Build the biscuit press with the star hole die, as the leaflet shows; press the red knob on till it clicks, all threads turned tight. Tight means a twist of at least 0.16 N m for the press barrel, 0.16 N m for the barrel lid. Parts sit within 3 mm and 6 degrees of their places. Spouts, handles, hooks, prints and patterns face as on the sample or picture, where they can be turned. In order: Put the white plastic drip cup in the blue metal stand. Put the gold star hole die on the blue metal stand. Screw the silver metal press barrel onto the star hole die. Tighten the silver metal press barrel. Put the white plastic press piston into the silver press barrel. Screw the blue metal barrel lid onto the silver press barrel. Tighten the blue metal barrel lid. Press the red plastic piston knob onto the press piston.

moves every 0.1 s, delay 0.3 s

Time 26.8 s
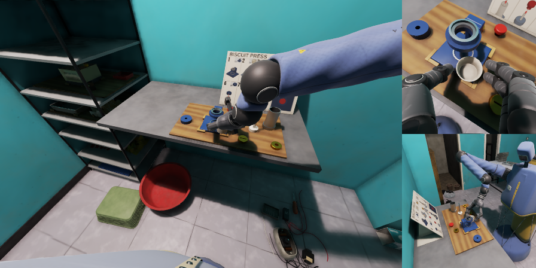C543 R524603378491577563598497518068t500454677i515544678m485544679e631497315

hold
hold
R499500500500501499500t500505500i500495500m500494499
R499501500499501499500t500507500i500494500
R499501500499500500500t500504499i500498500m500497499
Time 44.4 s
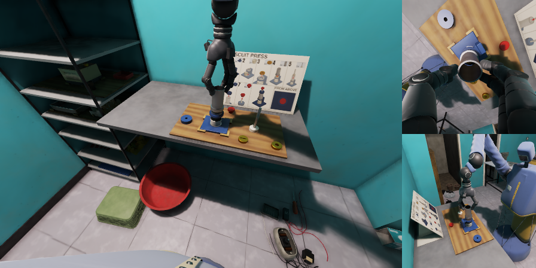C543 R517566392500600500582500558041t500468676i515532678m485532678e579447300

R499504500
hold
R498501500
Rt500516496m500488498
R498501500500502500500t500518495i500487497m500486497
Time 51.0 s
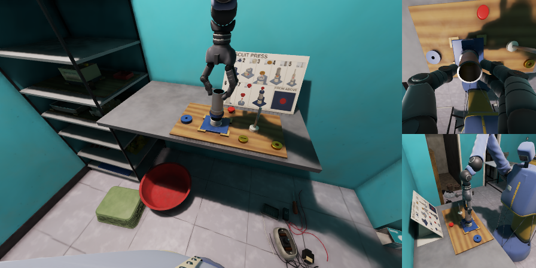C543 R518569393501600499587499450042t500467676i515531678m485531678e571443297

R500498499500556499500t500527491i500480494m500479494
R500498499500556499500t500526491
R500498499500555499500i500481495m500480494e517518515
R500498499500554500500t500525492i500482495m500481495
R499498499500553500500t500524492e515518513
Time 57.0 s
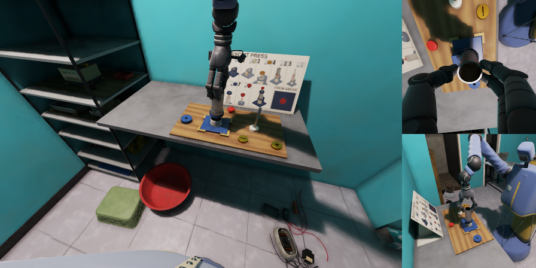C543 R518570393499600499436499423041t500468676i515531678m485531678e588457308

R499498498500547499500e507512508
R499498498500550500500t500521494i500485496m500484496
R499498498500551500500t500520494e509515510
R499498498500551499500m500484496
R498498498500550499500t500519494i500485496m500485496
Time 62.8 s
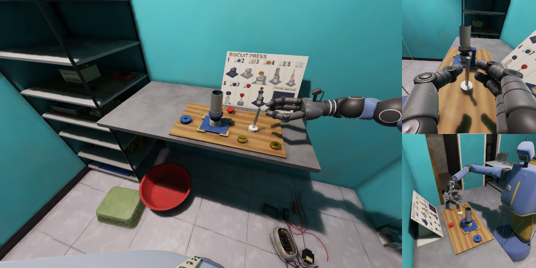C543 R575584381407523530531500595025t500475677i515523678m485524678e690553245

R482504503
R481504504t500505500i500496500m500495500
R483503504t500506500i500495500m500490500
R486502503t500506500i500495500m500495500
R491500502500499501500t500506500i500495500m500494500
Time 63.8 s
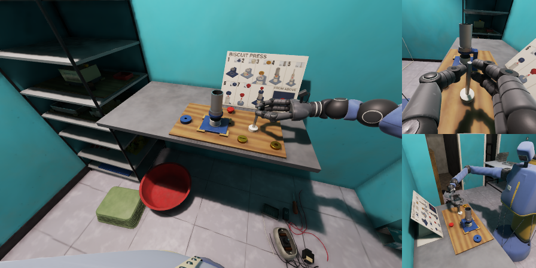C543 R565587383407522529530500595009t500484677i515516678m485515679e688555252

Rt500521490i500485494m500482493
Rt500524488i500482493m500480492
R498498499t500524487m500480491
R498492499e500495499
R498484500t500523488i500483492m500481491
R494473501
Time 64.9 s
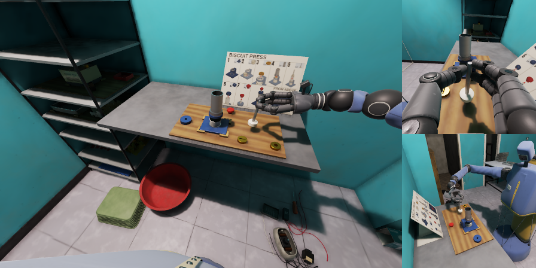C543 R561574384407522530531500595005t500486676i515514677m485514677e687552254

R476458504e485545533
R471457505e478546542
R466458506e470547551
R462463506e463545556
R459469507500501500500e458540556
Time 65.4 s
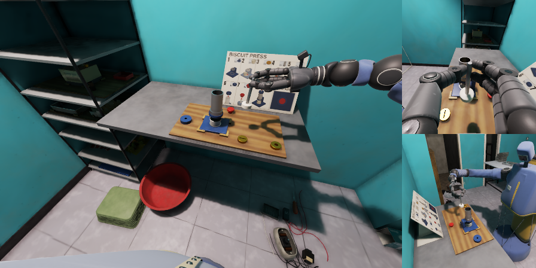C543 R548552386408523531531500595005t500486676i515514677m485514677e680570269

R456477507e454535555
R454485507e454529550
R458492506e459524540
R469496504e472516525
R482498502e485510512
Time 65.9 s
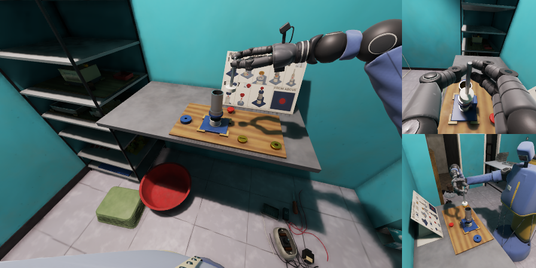C543 R526537391408523531532500595005t500486676i515514677m485514677e659588299

hold
hold
R498499499
hold
hold
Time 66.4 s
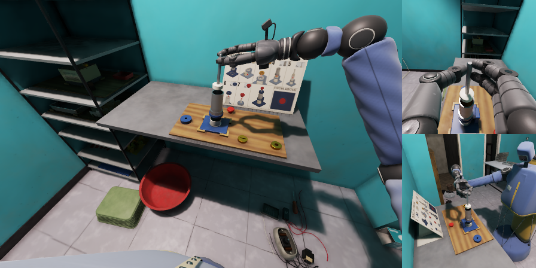C543 R520537392408523531532500595005t500486676i515514677m485514677e650592306

R499504500501500499500
R499510500501500498500
R499514500
R499515500500500499500
R499517500
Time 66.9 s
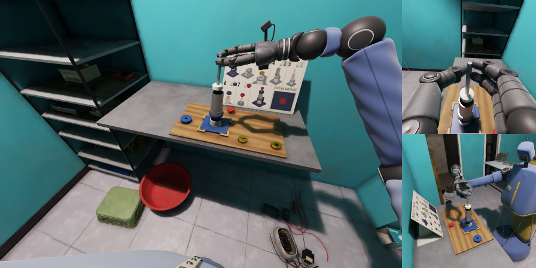C543 R519540392408524531532499595005t500486676i515514677m485514677e651593306

R498519499
R498526499
R498532499
R499529500
R499521500
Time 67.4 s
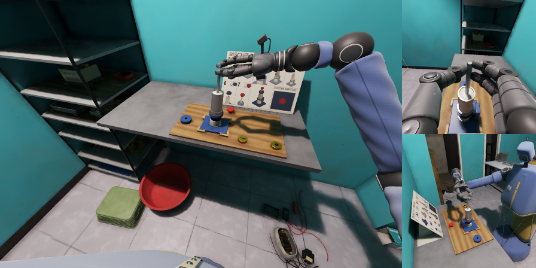C543 R519550392408524531532498595005t500486676i515514677m485514677e651599302

R499514499
R498510499t500516492i500488495m500486494
R498505500t500506498i500496499m500495498
R498500500500498500500t500499500i500501500m500501500
Rt500498500i500502500m500502500
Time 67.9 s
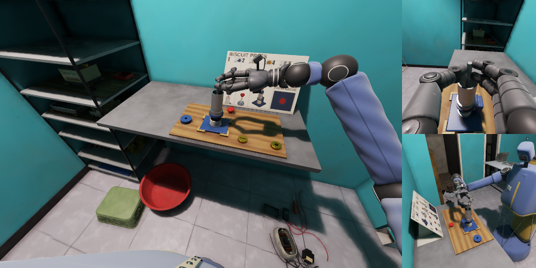C543 R519561392408524531532499595005t500486676i515514677m485514677e651607298

Rt500497500i500503500m500503500
R499499499t500497500i500504500m500504500
Rt500495500i500505500m500505500
Ri500503500
Rm500503500
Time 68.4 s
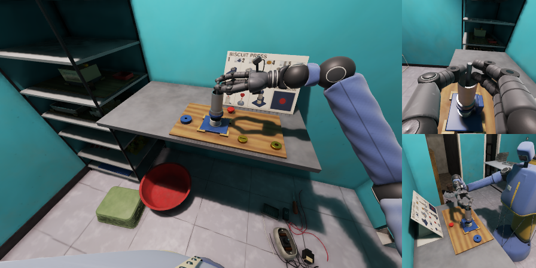C543 R519562392408524530530499595014t500481676i515518677m485518678e651607299

R499496499i500501500
R501489499t500499500
R502480498501500498500
R501472498503499496500
R491473501509496490500t500491500i500509500m500509500
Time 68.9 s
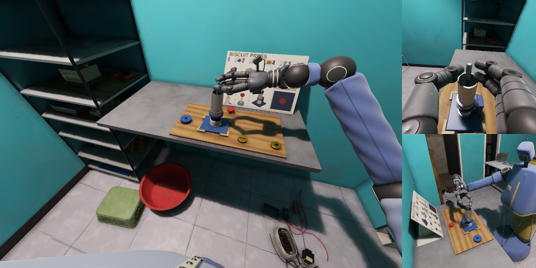C543 R520559392408524530530499595021t500478676i515521677m485521678e651606299

R476482506517493482500t500482500i500518500m500518500
R464491509523489476500t500478500i500522500m500522500
R459495510525486473500e480432538
R458498510526483472500t500492500i500509500e475427537
R460501509525481472500
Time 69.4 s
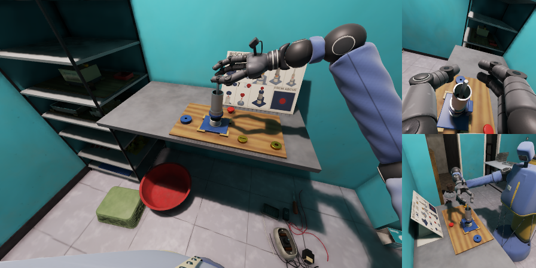C543 R512551394412539528518472594053t500461676i515536678m485537678e648584311

R463506509524478472500
R467511508523476472500
R471517507521474472500
R476522505519472473500
R480527504517470473500
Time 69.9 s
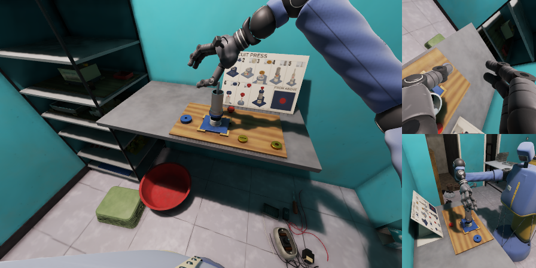C543 R494553399430568522462438569069t500454676i515545678m485545678e631548329

R484532503515468474500
R486535503513466475500
R489539502510465476500
R490541501508464477500e450467511
R491542501505463478500e446463508
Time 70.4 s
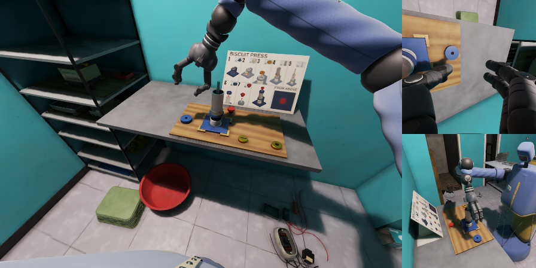C543 R485570402458590513411456514069t500454676i515545678m485545678e609524338

R491540501503464479500e442458504
R491537501501467481500e438453498
R494529501500473485500e442455494
R496520500499481490500e455466493
R498511500499489494500e472479494
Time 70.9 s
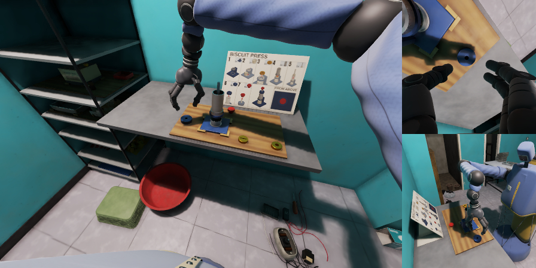C543 R481592402489599503413492451069t500454676i515545678m485545678e581504340

hold
hold
hold
hold
hold
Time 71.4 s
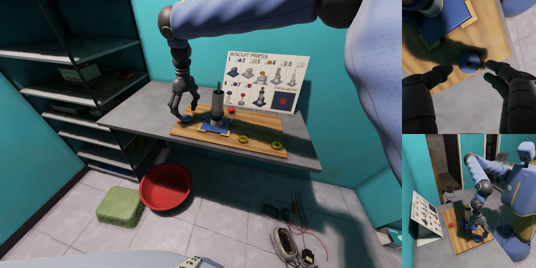C543 R481598403499600500424500435069t500454676i515545678m485545678e568493338

R500505499e497501501
R500511499e495499500
R500517499500500499500e494499500
R500518499t500504500i500496500m500496500e495503502
R500516499t500511500i500489500m500489500
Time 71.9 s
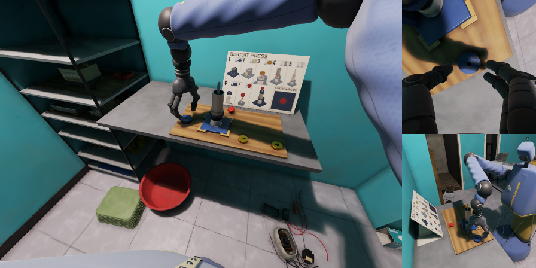C543 R481600403500600500424500436069t500454676i515545678m485545678e567493338

R500512499t500509499i500494500m500493500
R500507499500499500500t500502500i500498500m500498500
R500502499500498500500t500502500i500499500m500498500
Rt500516497i500487498m500487498
Rt500530490i500477494m500477494
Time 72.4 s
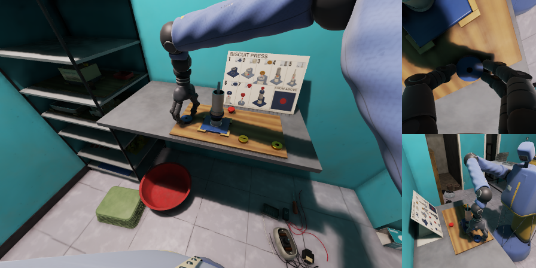C543 R481608403500600500424500435055t500461676i515539678m485538678e566495339

Rt500536486i500472492m500472492
Rt500532488i500474493m500474493
Rt500531489
Rt500528491i500476494m500475494
Rt500527491i500477494m500477494
R500500499t500526492i500478495
Rt500525492i500479495m500479494
Rm500479495
Rt500524493i500480495
Rm500480495
R500496499
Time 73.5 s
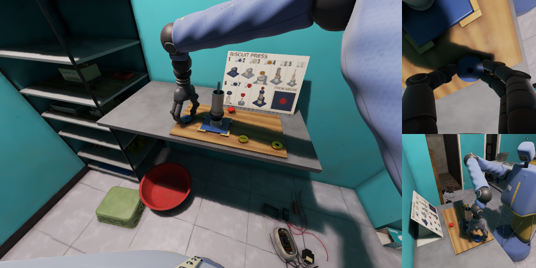C543 R481608403500600500425500434049t500464676i515536678m485536678e566495339

R500490499
R502480499500494500500
R504470498500484500500t500523493i500481495m500481495
R508462496500472500500
R511458494500461500500e502462479
R514456494500453500500e501457474
R515455494500450500500e500457472
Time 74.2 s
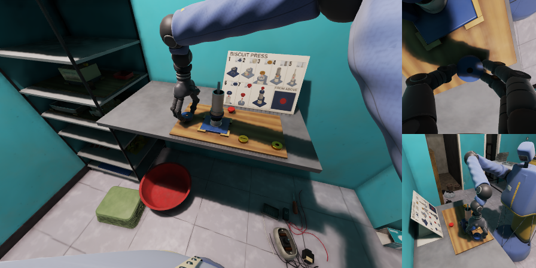C543 R483599402500600500436500423049t500464676i515536678m485536678e567486334

R515455494499449500500e498459470
R514454494499449500500e496460468
R515455494499449500500e494461467
R515455494499449500500e493462466
R516457494500450500500e493464465
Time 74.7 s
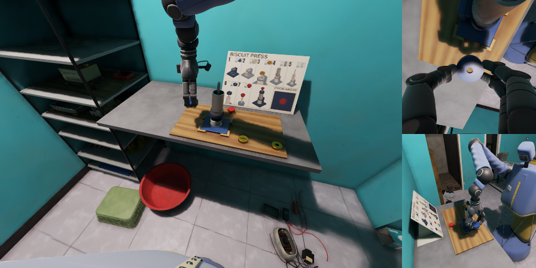C543 R490577399500600500517500401049t500464676i515536678m485536678e566463319

R517462493500450501500e493468465
R521468491499450500500e495471466
R524473491499449500500e497474468
R527479490500449500500e501477469
R531486489500449501500e504480470
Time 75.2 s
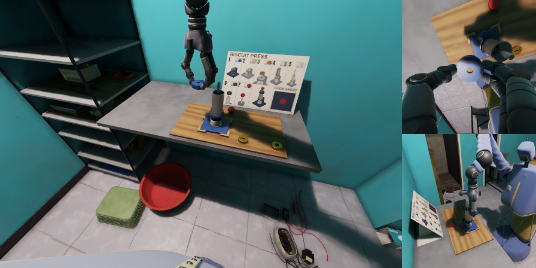C543 R500554396500600500593500462049t500464676i515536678m485536678e563444300

R532493488500453501500e511486477
R531500488500458500500e522495490
R526503490500467500500e524501497
R517503493499478500500e514501498
R508501496499489499500e503500499
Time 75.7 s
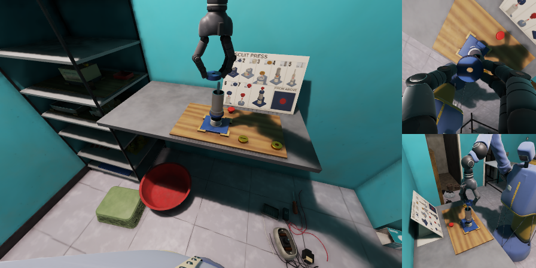C543 R517548390499600500588500547049t500464676i515536678m485536678e568435286

R501499498500496499500e498500501
hold
hold
R499499499500500500500
R497500501
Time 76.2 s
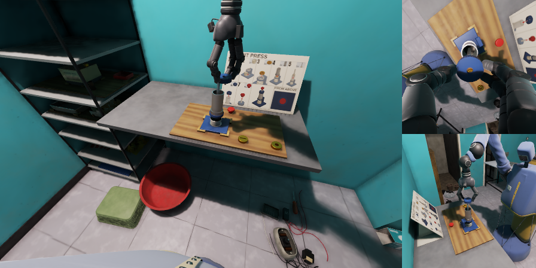C543 R522549388500600500576500565049t500464676i515536678m485536678e572434284

R493500505
R489502509499500500500
R488505510
R491510507
R496515502
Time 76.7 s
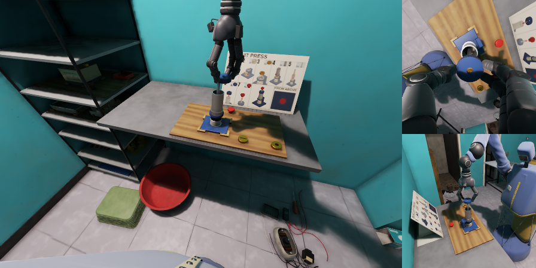C543 R520550390499600499576501565049t500464676i515536678m485536678e569435287

R499519499
R499521499
R498520499
R498515500
R499510499
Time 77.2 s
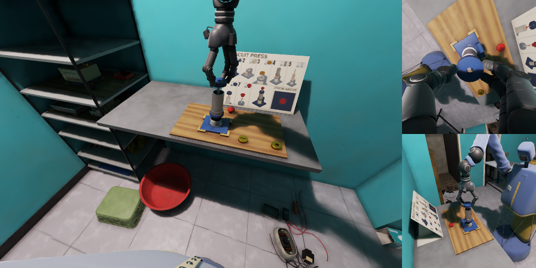C543 R518557392500600499576501565049t500464676i515536678m485536678e569439292

R499508499
R499506499
hold
hold
R499500500500513500500
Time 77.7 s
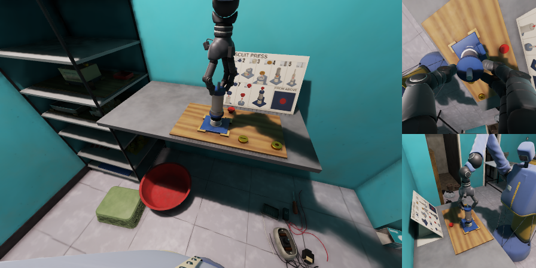C543 R518564392499600499576501565049t500464676i515536678m485536678e571441295

R499500500500528500500
R499500500500542500500
R499500500500551500500
R499500500500555500500
R499500500500555499500
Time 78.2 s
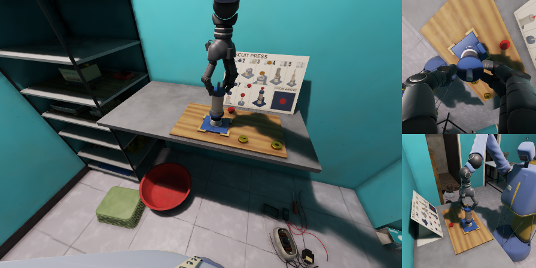C543 R518565392499600499590502543049t500464676i515536677m485536678e576444297

R499500500500554499500
R499500500500553499500e513516514
R499500500500553499500
R499500500500554499500
R499500499500554500500
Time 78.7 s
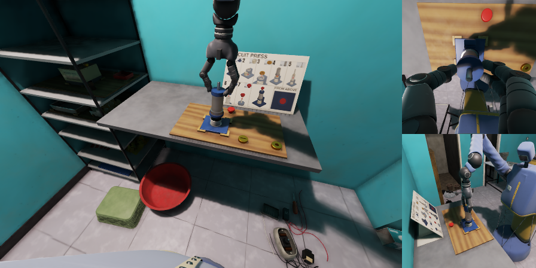C543 R518565393498600501581502441049t500464676i515535677m485535678e586453304

R500500499500553499500e509516513
R500500499500553499500
R499500499500553499500
R499500499500552500500e505516512
R499500498499551500500
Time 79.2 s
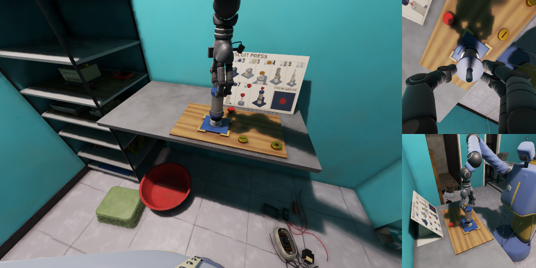C543 R518565393499600502507502400049t500464676i515536677m485535678e592461310

R499500498499551500500
R499500498499551499500e502514511
R499500498500549499500
R498500498500547499500e501511508
R499500498500545500500e497501502
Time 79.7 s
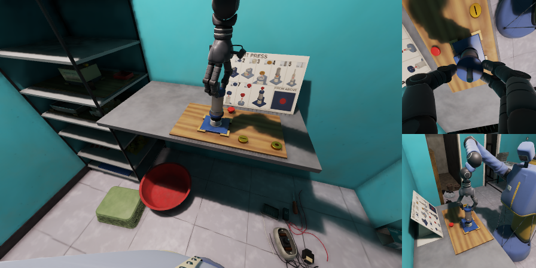C543 R518565392501600501418501443049t500464676i515536677m485536678e596468315

R498500498500545500500e496499501
R498499498500545500500
R498500498500545500500e497500501
R498500498500544500500e496498500
R497499498500544500500i500482496m500482496
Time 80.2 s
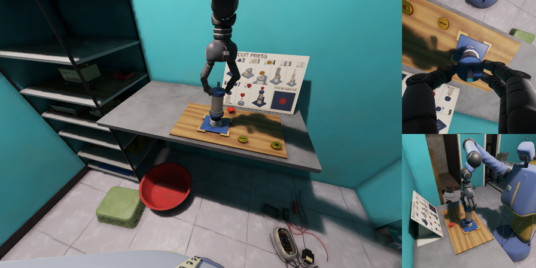C543 R518565392502600500403501523049t500464676i515536677m485536678e596471317

R498500499500541500500t500511497i500492498m500491498e500502502
R498500499500535500500t500499500i500501500m500500501
R497499498500524500500t500498500i500501500m500502500
R498500499500513500500t500497500i500502500m500502500
R498500499500504500500t500497500i500503500m500503499
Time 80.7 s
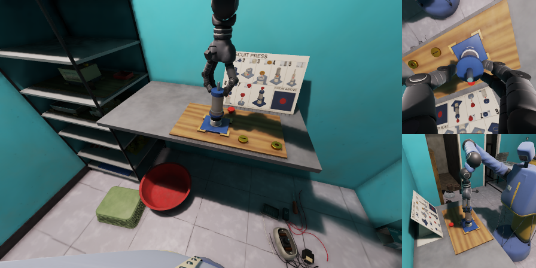C543 R518565392501600499440501580050t500464676i515536677m485536678e595470317

R498499499500499500500t500497500i500504500m500503500
R499499499500488500500
R499499500500474500500t500498500
R499499500500461500500e493491495
R499498500500454500500t500498500
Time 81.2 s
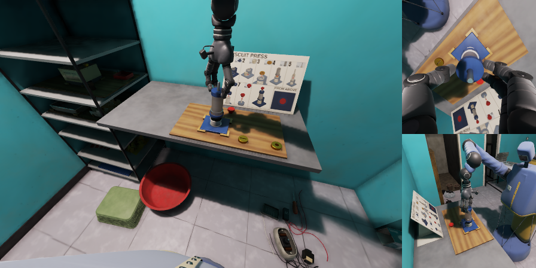C543 R518566392501600499449501586059t500459676i515541677m485541678e596471317

R499498500500450500500t500499501e492487492
R499499500500448500500
R499499500500447500500e491486491
R499499500500447500500
R499499500500447500500e491485490
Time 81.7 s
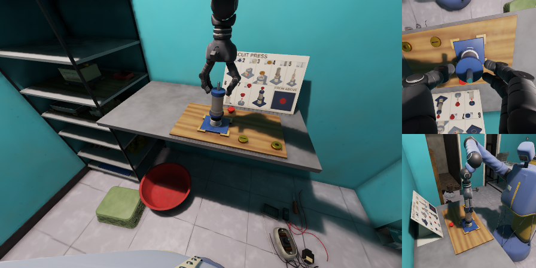C543 R518565392502600500405501530062t500457676i515541677m485541678e592464313

R499499500500448501500
R498499500500448501500e490486489
R499499500500447500500
R498499499500447500500
R498498499500446500500
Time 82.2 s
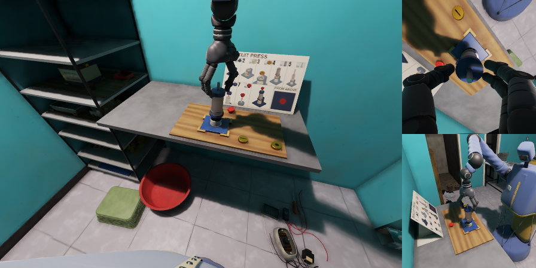C543 R518566393501600501420501439061t500457677i515541677m485541678e588456307

R498499499500445501500e487485489
R499499500500445501500
R499499499500445500500
R498499499500445500500
R498499499500445501500e482487488
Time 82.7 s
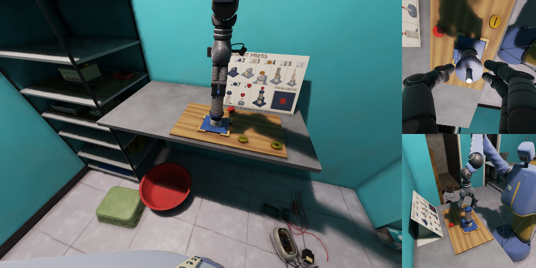C543 R518566393500600501507501400061t500457677i515541677m485541678e580448301

R499499499500447501500t500505500i500496501m500495500
R499499499500455501500
R499498500500467500500t500505499i500496500m500495500e495498498
R499499500501484500500t500500499i500495500m500496500
R499499500501500500500t500510498i500493499m500493499e510507507
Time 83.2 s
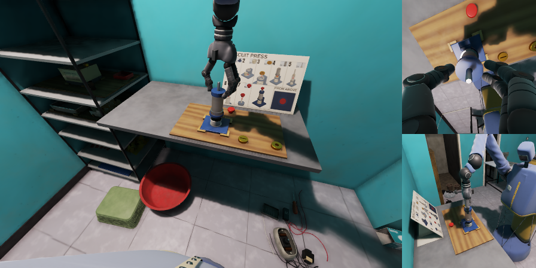C543 R518566392499600500590501456056t500460677i515539678m485538678e571441294

R499499499500517500500t500524493i500483496m500483496e514510510
R499499499500531500500t500537487i500475492m500473492
R499499499500544500500t500535487i500475492
R499499499500553500500t500532489i500476494m500475493e516515514
R499499499500555499500t500530490i500478494m500477493
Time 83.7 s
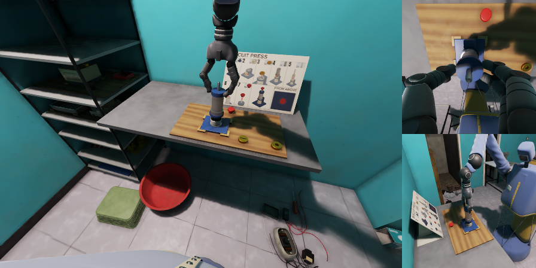C543 R518565392499600501589502455050t500463676i515535678m485535678e576444297

R499499499500554499500t500527492i500480495m500479495
R499499499500554499500t500526492i500481495m500480495
R499499499500554499500t500525493i500482496m500481495
R499499499500550499500i500483496e508515514
R499499499500546500500t500524493
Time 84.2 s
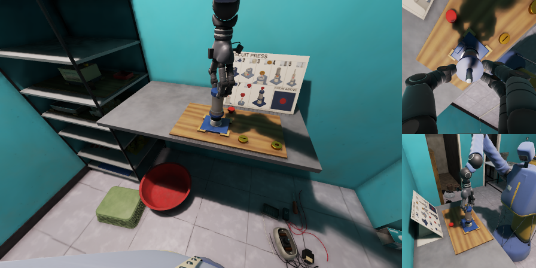C543 R518565393499600502506502400049t500463676i515535678m485535678e585451303

R499499499500545500500e502508508
R499499499499548500500m500482495
R499499498499551499500i500483496e504513511
R499499499500553499500
R498499498500554499500
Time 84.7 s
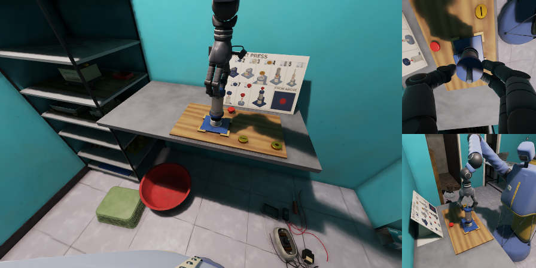C543 R518566393501600501427501432050t500463676i515535678m485535678e589457308

R498499498500553500500e507517513
R499499499500552500500
R498498498500551500500
R498499498500551500500e505515511
R498499499500550499500t500518496i500487497m500486497e502511508
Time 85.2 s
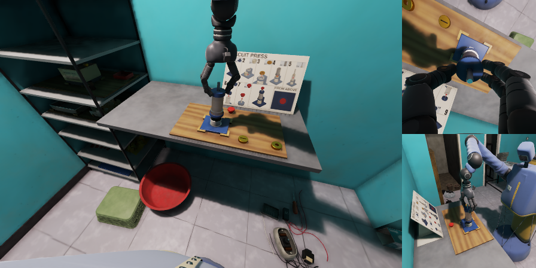C543 R518566392501600500402501521050t500463676i515535678m485536678e593465314

R498499498500543499500t500506499i500496499m500495499e496497499
R498499499500534500500t500499500i500501500m500501500e491485491
R498499499500519500500t500498500i500502500m500502500
R498499499500507500500t500497500i500503500m500503500
Rt500496500i500504500m500503500
